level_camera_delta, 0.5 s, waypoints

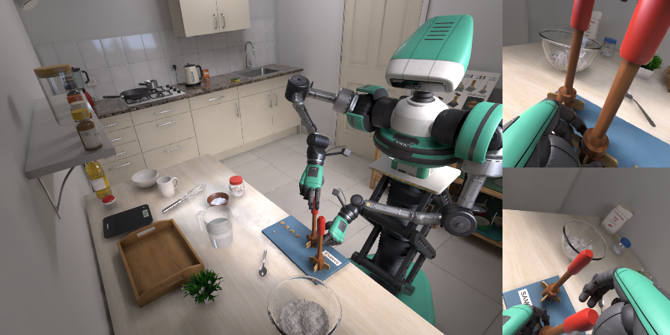R 184 629 823, 3 100 -1, -39 1 -92, 38, tips 15 20 124, 24 73 125, 6 74 125, -10 40 66, -22 39 60. L 188 818 827, -75 65 14, 19 1 98, 20, tips 16 -23 124, 16 -72 125, 6 -45 63, -10 -43 56, -22 -41 51. Base. Camera 855, -4 49 87, 100 8 0

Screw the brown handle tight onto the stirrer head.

R497500501498417501500t500500500i500501500m500500500r500500499l500500499 L500502499500500500485t502460484i505542480m500500500r500500500l500500500 B500500500
